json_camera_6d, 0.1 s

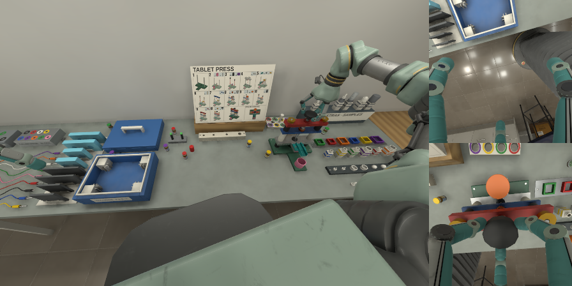R 444 -133 656, 0 63 78, 84 42 -33, 48, tips 0 -32 146, 28 16 146, -28 16 146. L -408 59 248, 0 63 78, 95 -24 20, 142, tips 0 82 147, 71 -41 147, -71 -41 147. Base. Camera 681, 0 -63 -78
{"right": {"position": [0.444, -0.133, 0.656], "rotation": [0.536, -0.656, 0.531, 0.844, 0.420, -0.333], "gripper": 0.048, "thumb": [0.000, -0.032, 0.146], "index": [0.028, 0.016, 0.146], "middle": [-0.028, 0.016, 0.146]}, "left": {"position": [-0.408, 0.059, 0.248], "rotation": [-0.315, -0.739, 0.596, 0.949, -0.245, 0.198], "gripper": 0.142, "thumb": [0.000, 0.082, 0.147], "index": [0.071, -0.041, 0.147], "middle": [-0.071, -0.041, 0.147]}, "base": [0.000, 0.000, 0.000]}

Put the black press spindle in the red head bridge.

{"right": {"position": [0.444, -0.133, 0.656], "rotation": [0.913, -0.316, 0.258, 0.408, 0.713, -0.570], "gripper": 0.033, "thumb": [0.000, -0.018, 0.141], "index": [0.010, 0.006, 0.139], "middle": [-0.009, 0.006, 0.139]}, "left": {"position": [-0.408, 0.058, 0.248], "rotation": [-0.315, -0.738, 0.596, 0.949, -0.245, 0.198], "gripper": 0.142, "thumb": [0.000, 0.082, 0.147], "index": [0.071, -0.041, 0.147], "middle": [-0.071, -0.041, 0.147]}, "base": [0.000, 0.000, 0.000]}
